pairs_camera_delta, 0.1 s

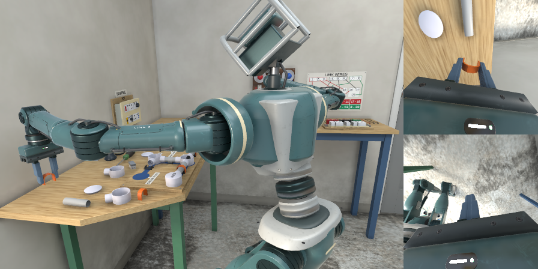R 333 -66 1241, -1 96 29, 53 -24 81, 0. L -515 143 799, 4 96 26, -51 25 -82, 36. Base. Camera 1277, -4 -96 -26

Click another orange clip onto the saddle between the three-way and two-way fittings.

R: position x=+0 y=+0 z=+0 | L: position x=+0 y=+0 z=+0 grip=-36 | base forward=+12 left=-27 turn_left=+3.2
